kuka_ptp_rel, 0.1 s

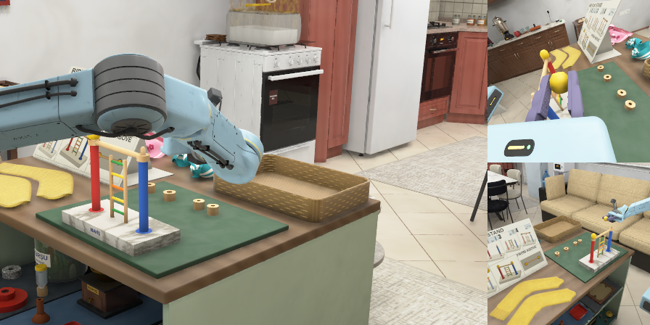R joints 60 72 58 88 14 82 36, 596 -86 1000, 15 99 4, 99 -15 -5, 25. Torso joints 528. Camera -306 -1060 1311, 72 64 -27, 67 -74 3

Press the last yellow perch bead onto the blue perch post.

PTP_REL {A1 1.42, A2 3.00, A3 2.34, A4 2.12, A5 -0.05, A6 1.27, A7 -1.82}
GRIP(0.0)
